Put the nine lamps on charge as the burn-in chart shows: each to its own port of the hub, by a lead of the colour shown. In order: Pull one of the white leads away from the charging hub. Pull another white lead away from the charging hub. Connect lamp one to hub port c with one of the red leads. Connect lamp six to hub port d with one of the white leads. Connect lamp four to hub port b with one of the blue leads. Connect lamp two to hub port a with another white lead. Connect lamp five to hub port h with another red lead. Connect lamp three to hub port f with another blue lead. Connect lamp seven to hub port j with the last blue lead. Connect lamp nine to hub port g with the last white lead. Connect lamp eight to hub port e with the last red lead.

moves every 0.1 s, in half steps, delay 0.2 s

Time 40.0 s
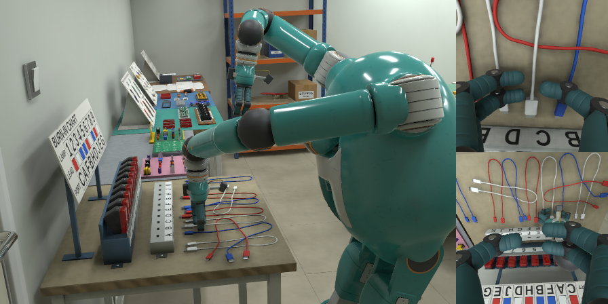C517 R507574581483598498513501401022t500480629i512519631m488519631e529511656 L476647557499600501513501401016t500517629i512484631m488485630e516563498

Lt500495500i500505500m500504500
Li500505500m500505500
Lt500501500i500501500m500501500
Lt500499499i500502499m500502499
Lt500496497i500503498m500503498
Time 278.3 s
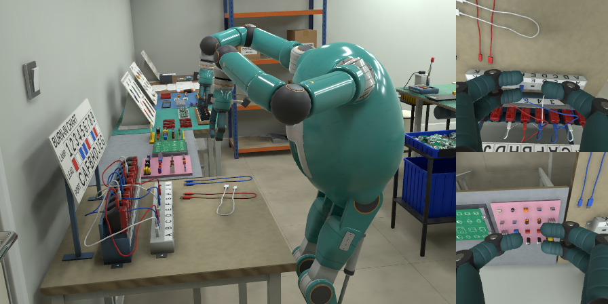C517 R473589693483598497515500401019t500481630i512517631m488518631e521526759 L490589578483599497515499401020t500519629i512482631m488482630e536555519

hold
hold
R494504501500500498500 L483514536t500501500i500499500m500499500e475486521
R486510500 L465530570500500498500e448476546
R479516503501500496500 L452540590e431494567
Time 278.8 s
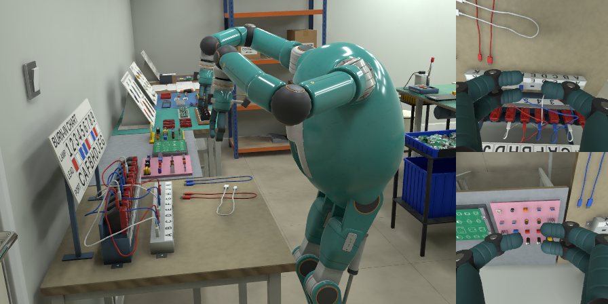C517 R473589693483598498515500401019t500481630i512517631m488518631e521526759 L490589578483599497515499401020t500519629i512482631m488482630e536555519

R477518503501500494500 L448544602500500498500e428518583
R475518503501500494500 L447548608502500498500e431528594
R473518503501500494500 L448552606502500498500
R471524502501500494500 L448558602
R469520502501500494500 L451554598502500500500
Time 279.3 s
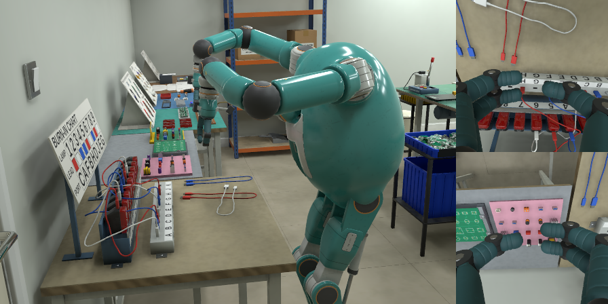C517 R468593694487599498515500401019t500481630i512517631m488518631e518528756 L477600603485599497515499401022t500520629i512481631m488481630e519555538

R471522502501500494500 L458556585
R473522503501500494500 L465556570500502500500
R473520503501500494500 L470556559
R474518501501500496500 L473558551502500500500
R478516501501500496500 L476560545
